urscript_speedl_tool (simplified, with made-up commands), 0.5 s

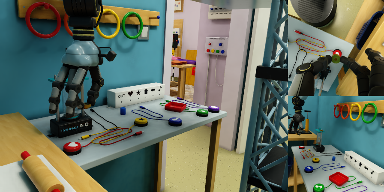R -168 195 684, 0 100 -1, -47 -1 -88, 22, tips 0 -24 175, 30 95 176, 0 21 177, -30 95 176. Camera 370, 1 25 97, 100 -3 0

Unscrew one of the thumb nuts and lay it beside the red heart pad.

speedl(in_tool([0.004, 0.002, 0.199, 0.00, 0.01, -0.71]), a=5)
rq_move(243)
set_thumb([0.000, 0.000, 0.000])
set_index([0.000, 0.000, 0.000])
set_middle([0.000, 0.000, 0.000])
set_ring([0.000, 0.000, 0.000])
